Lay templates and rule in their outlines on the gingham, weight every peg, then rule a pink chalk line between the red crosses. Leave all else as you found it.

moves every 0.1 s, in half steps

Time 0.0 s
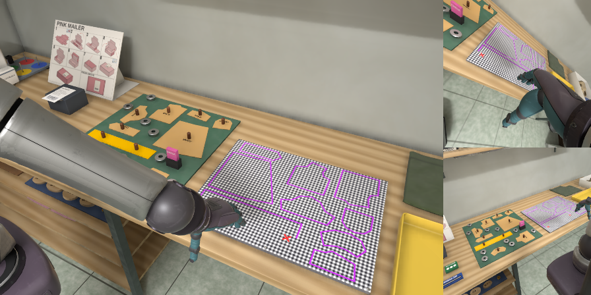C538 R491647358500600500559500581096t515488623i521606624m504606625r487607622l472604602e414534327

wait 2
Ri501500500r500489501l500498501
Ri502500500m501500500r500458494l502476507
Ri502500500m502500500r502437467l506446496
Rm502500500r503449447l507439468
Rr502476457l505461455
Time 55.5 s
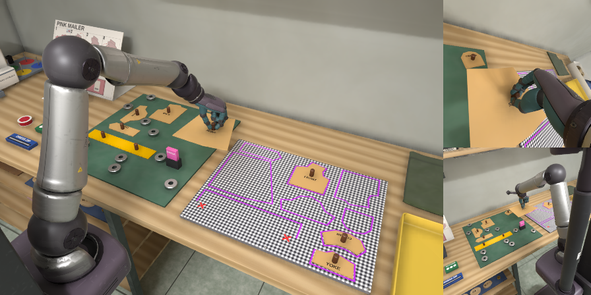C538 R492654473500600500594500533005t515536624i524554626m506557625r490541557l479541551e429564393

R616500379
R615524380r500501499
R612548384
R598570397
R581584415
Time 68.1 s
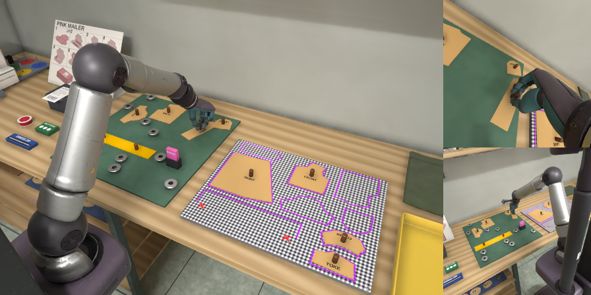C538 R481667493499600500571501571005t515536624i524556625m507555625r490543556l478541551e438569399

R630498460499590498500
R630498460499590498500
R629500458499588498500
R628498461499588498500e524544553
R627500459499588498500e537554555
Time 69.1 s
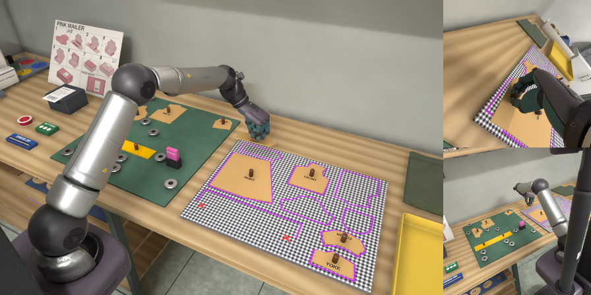C538 R528668478499600500594501465005t515536624i524556625m507555625r490543556l478541551e447588419

R539540485500528500500
R518538491
R507528496501506497500
hold
hold
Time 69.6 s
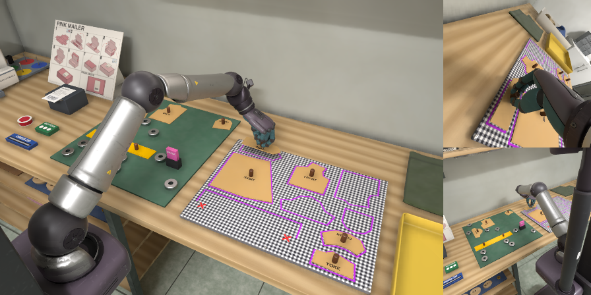C538 R532674477500600500590500457005t515536624i524556625m507555625r490543556l478541551e451595422

R499502498500500500500
hold
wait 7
R498502496500498500500
R497504495500496500500
R496512493500494500500
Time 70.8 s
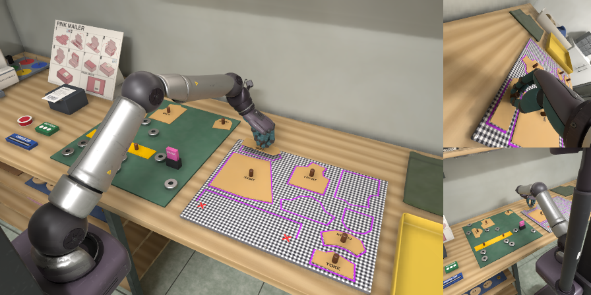C538 R532675477500600500591500458005t515536624i524556625m507555625r490543556l478541551e451595422

R496518493500494500500
R497522495
R498524496
R499520498
hold
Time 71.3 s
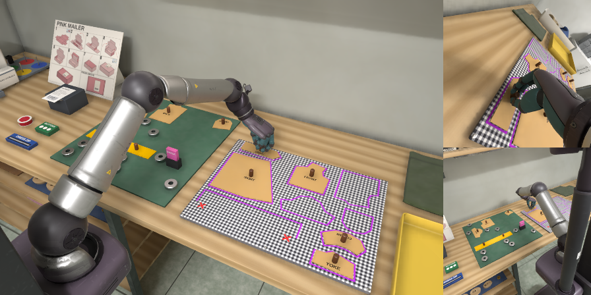C538 R532679476500600500592500460005t515536624i524556625m507555625r490543556l478541551e451595422

R499506498
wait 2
Rt501507498i499496499m500497499
R499502498t500499500i500500501m500499500
Rt500498500i500502500m500502500
Rt500496500i500504500m500504500
Rt500493500i500510500m500511500r500499502l500499501
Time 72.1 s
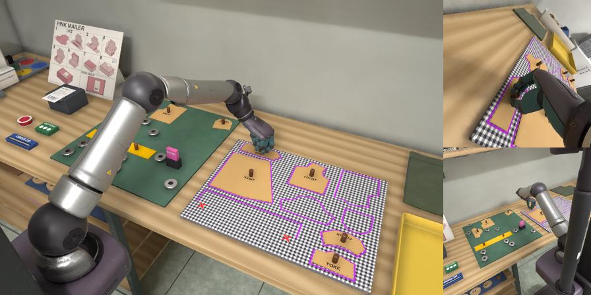C538 R532680476500600500592500461010t515533624i524558626m507557625r490543556l478541551e451595422

R499500498i500510499m500511500r500497503l500498505
Rt500495500i500509499m500506500r500498506l500499504
Rt500499500i499505499r500499504
R499494498t500494500i500504500m500504500l501499504
R499486498t500493500i500502501m500504500r500500502l501499504
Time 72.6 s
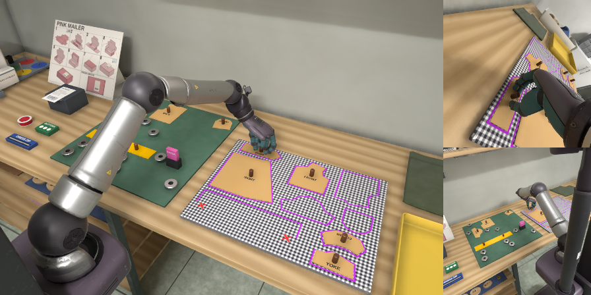C538 R532680476500600500592500461026t515527624i524569625m507567625r490541561l478540556e451595422

R488466499t500494500l501499504
R474440502t500499500r500500502
R444428508t500502500i500499500r500500502
R409432514r500500502e449446483
R376452520500502500500r500500502
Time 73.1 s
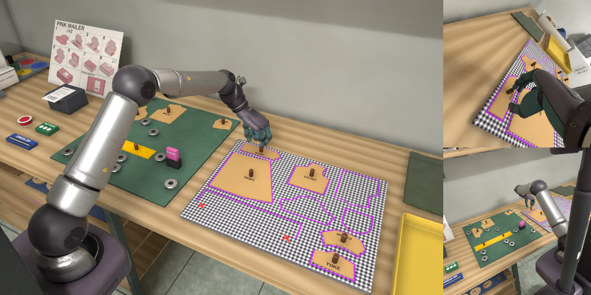C538 R525671478500600500592500460032t515523624i524570625m507570625r490540565l479539559e446589420

R351472523
R338486525500504500500
R333494528
R330496527501504502500
R330498527
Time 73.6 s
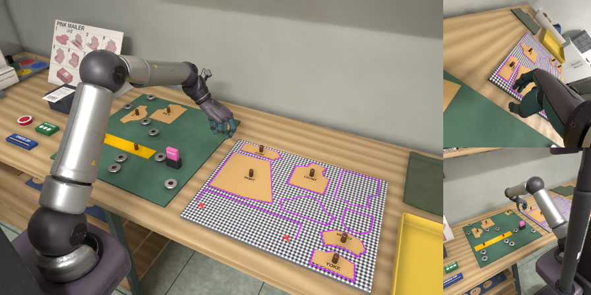C538 R494667483500600500591500459031t515524624i524570625m507570625r490540566l479539560e430580419

R330498527500504500500e436484501
R332498526500504500500
R332498526
R332498526
R330498527498504501500
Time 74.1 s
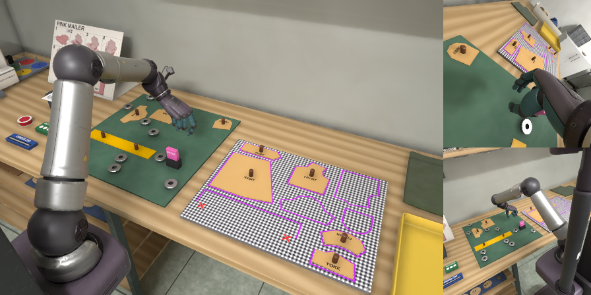C538 R460667489500600500590500457031t515524624i524570625m507570625r490540566l479539560e417578420

R330498527
R330500527501504502500
R332498526
R332500526501504502500e441528525
R330498527e441536529
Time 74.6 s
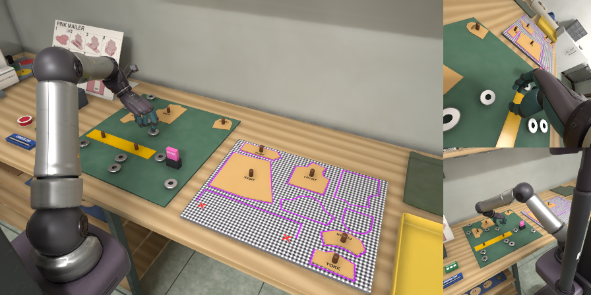C538 R427667495500600501589500455031t515524624i524570625m507570625r490540566l479539560e404581423

R330500527e438544533
R332498526500504500500e432550534
R344500524e434556533
R362504520
R395514514
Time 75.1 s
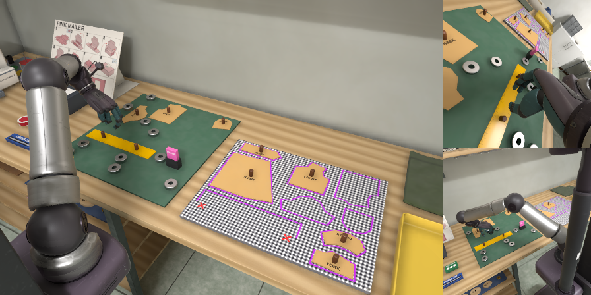C538 R395667501501600500588500453031t515524624i524570625m507570625r490540566l479539560e392590430

R430524508
R462530504
R482526500
R495518498
R499508498
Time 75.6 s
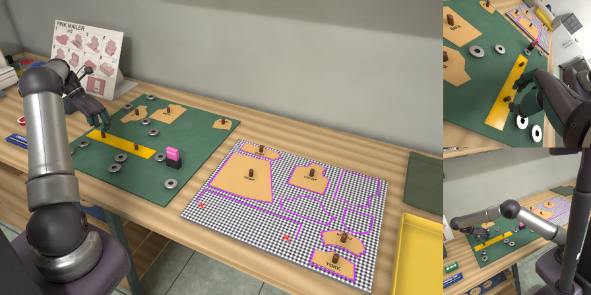C538 R386672502500600500588500452031t515524624i524570625m507570625r490540566l479539560e387595432

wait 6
R503498496
hold
hold
hold
R502502499
R500506500
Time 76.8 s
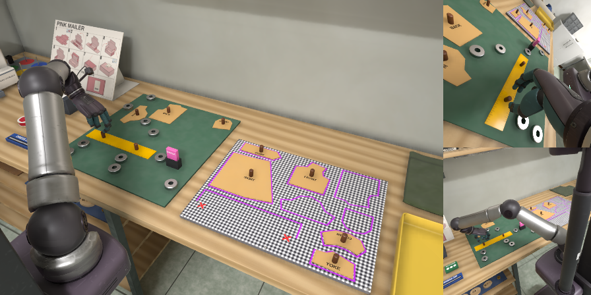C538 R386673502500600500588500453031t515524624i524570625m507570625r490540566l479539560e387595432

R499518503
R497530504t500504500i500495500m500495500
R497536504
R498536501t500504500i500495500m500495500
R500528500t500504500i500495500m500495500
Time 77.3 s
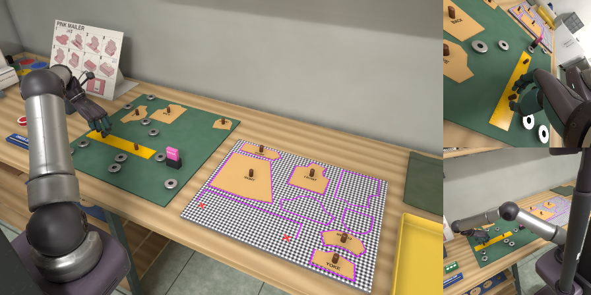C538 R385678503500600500588500453023t515527624i524565625m507565625r490540566l479539560e387599434

R501518497i500495500m500495500
Rt500504500i500494500m500495500
R501502497t500504500i500494500m500495500
Rt500504500i500494500m500495500
Rt500504500i500494500m500495500
